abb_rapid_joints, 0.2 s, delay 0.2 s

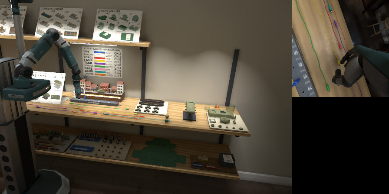R joints -62 40 115 28 124, 256 403 114, -30 50 -82, 35 -74 -58, 12, tips 18 28 106, 17 66 107, 6 44 74. Torso joints 787. Base. Camera 1107 -1372 822, -12 93 -35, 99 15 4
MoveAbsJ [-61.5,40.0,115.3,27.8,124.2], vmax, fine, tool0;
g_MoveTo 12.2;
Set_thumb [17.7,27.7,106.2];
Set_index [17.4,66.0,107.4];
Set_middle [6.3,43.7,73.8];
Set_torso [787.4];
Set_base [0.0,0.0,0.0];

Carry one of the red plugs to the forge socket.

MoveAbsJ [-59.0,49.6,100.7,49.7,145.4], vmax, fine, tool0;
g_MoveTo 12.3;
Set_thumb [17.7,27.7,106.1];
Set_index [16.8,66.5,107.5];
Set_middle [6.3,43.8,74.0];
